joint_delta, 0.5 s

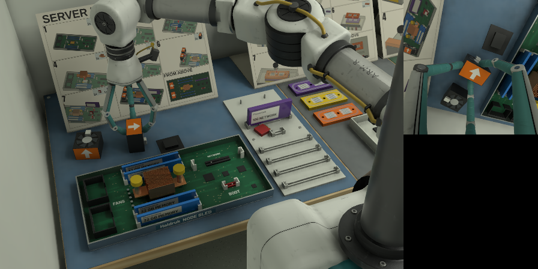R joints 104 -6 -104 42 -74 86 57, 650 150 893, 0 -1 -100, -98 18 0, 38, tips 0 -24 198, 23 13 199, -22 12 199. Torso joints 274. Camera -167 242 1575, 71 -23 -66, -33 -94 -2

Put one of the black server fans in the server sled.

R528491514516511523515485t500512497i481489494m520490494
